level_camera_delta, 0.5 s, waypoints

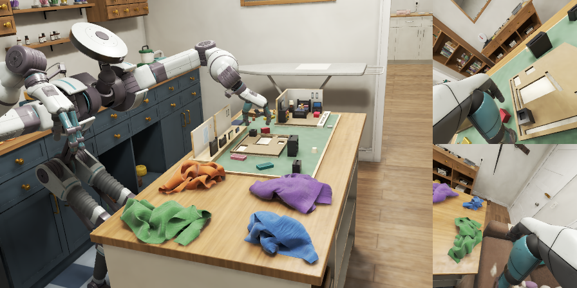R -455 370 1138, 1 100 0, 68 -1 -73, 119, tips 21 -14 152, 30 130 154, 6 130 155. L 151 586 1881, 4 98 22, -99 1 15, 49, tips 21 -9 153, 22 -103 154, 8 -55 93. Base. Camera 670, -2 34 94, 100 7 0

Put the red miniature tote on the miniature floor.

R500500500500500500500t500500500m500500500 L531503531538460499484t500488500i500511500m500500499 B500500500
